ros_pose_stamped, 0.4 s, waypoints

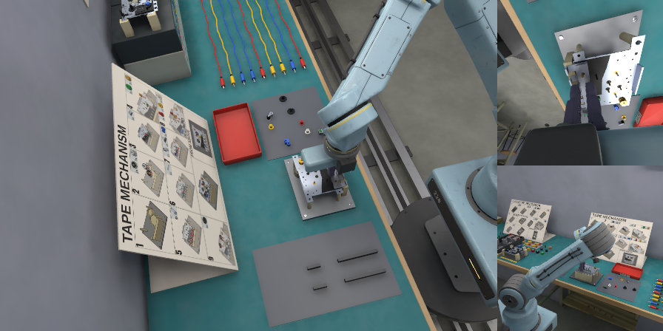R 434 -102 74, 0 0 -100, 100 3 0, 8. Camera 622 276 791, 0 -52 -85, -97 19 -12
pose: {position: {x: 0.4339, y: -0.1024, z: 0.0737}, orientation: {x: -0.698, y: -0.716, z: 0.001, w: 0.001}}
gripper: {position: 0.0083}

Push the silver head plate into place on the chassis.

pose: {position: {x: 0.4319, y: -0.1024, z: 0.0767}, orientation: {x: -0.703, y: -0.711, z: -0.001, w: -0.001}}
gripper: {position: 0.0090}
